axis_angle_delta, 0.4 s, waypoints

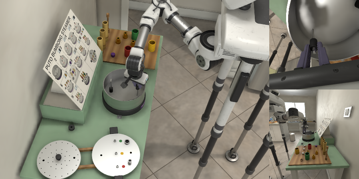R 557 59 131, -9 -26 -96, 95 -31 0, 18. Base. Camera 443 1193 1481, 7 -63 -77, -98 -17 5

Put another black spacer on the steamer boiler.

position: 0.0 0.1 -5.1; rotation: 0.69 -0.72 0.07 0.2; gripper: 0.0
base: 0.0 0.0 0.0
